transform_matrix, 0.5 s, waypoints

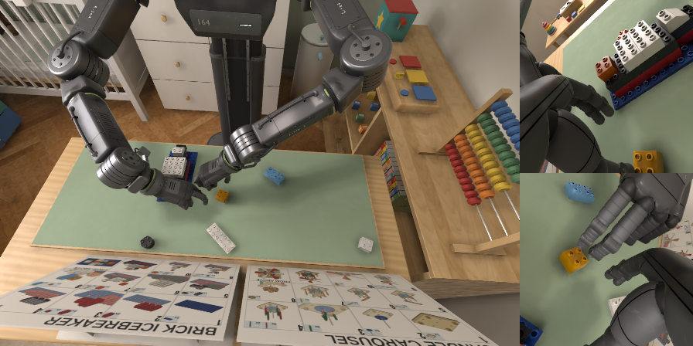R 538 -69 88, 0 0 -100, -1 100 0, 81, tips 13 -10 103, 20 88 105, 6 90 106, -9 34 55, -18 33 49. L 484 4 103, 1 -1 -100, -18 98 -1, 50, tips 12 -7 104, 20 -70 105, 6 -71 105, -9 -34 54, -18 -33 49. Base. Camera 803 132 700, -51 0 -86, -5 100 3
right matrix: -1.000 -0.014 -0.001 0.538 -0.014 1.000 0.002 -0.069 0.001 0.002 -1.000 0.088; gripper: 0.081; thumb: 0.013 -0.010 0.103; index: 0.020 0.088 0.105; middle: 0.006 0.090 0.106; ring: -0.009 0.034 0.055; little: -0.018 0.033 0.049
left matrix: -0.984 -0.177 0.007 0.484 -0.177 0.984 -0.005 0.004 -0.006 -0.006 -1.000 0.103; gripper: 0.050; thumb: 0.012 -0.007 0.104; index: 0.020 -0.070 0.105; middle: 0.006 -0.071 0.105; ring: -0.009 -0.034 0.054; little: -0.018 -0.033 0.049
base: 0.000 0.000 0.000

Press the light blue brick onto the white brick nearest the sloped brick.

right matrix: -1.000 -0.015 -0.005 0.538 -0.015 1.000 0.002 -0.069 0.005 0.002 -1.000 0.087; thumb: 0.013 -0.010 0.104; index: 0.020 0.090 0.105; middle: 0.006 0.089 0.106; little: -0.017 0.033 0.050
left matrix: -0.944 -0.329 0.005 0.577 -0.329 0.944 0.001 0.116 -0.005 -0.001 -1.000 0.088; gripper: 0.051; index: 0.020 -0.071 0.105; ring: -0.009 -0.034 0.055; little: -0.018 -0.033 0.050
